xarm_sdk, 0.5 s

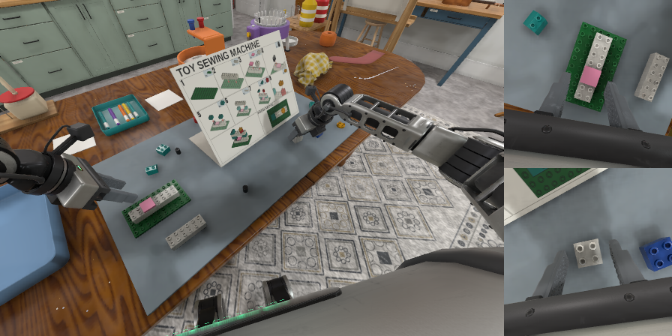R 561 -299 37, 43 13 -89, 29 -96 0, 54. L 395 214 119, 25 -33 -91, -81 -59 0, 45. Base. Head -14 52. Camera 113 -18 484, 60 -15 -79, -24 -97 0
right.set_servo_cartesian([561.1, -298.8, 36.8, 180.0, -26.7, 16.9])
right.set_gripper_position(414)
left.set_servo_cartesian([395.0, 214.3, 118.7, -179.8, -24.3, -53.9])
left.set_gripper_position(347)
base.move(0.0, 0.0, 0.0)
head.move(-13.8, 52.0)

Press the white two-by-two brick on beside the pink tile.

right.set_servo_cartesian([560.8, -298.8, 30.6, 179.7, -27.2, 17.1])
right.set_gripper_position(161)
left.set_servo_cartesian([388.0, 263.8, 145.7, -179.8, -24.9, -34.7])
left.set_gripper_position(417)
base.move(0.1, 0.1, 0.0)
